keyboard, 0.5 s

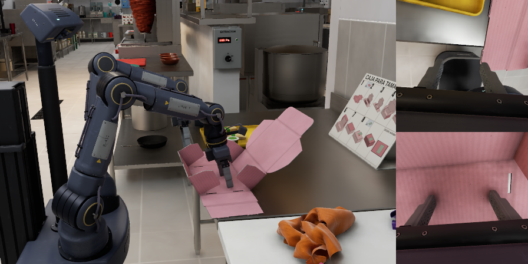R 79 549 1325, 21 98 4, 17 0 -98, 90. L -56 542 1669, 15 92 -35, 16 -38 -91, 62. Base. Camera 1366, -1 28 96, 100 2 0

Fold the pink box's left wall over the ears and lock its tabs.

L> d4 f33 s17 k2
